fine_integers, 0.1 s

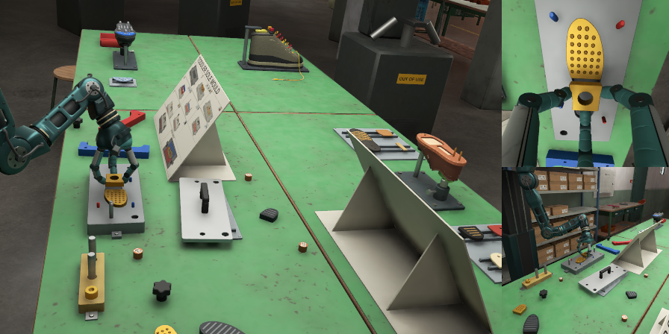R 413 154 65, 0 0 -100, -81 59 0, 40, tips 0 -31 152, 29 17 151, -18 10 149. Base. Camera 204 -1108 746, 40 80 -44, 91 -39 11
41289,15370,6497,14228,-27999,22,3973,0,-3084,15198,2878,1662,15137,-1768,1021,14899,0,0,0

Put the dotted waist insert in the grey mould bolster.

41278,15343,6574,14230,-28045,6,2493,100,-1425,14540,1129,-188,14187,-1626,904,14783,18,0,-2
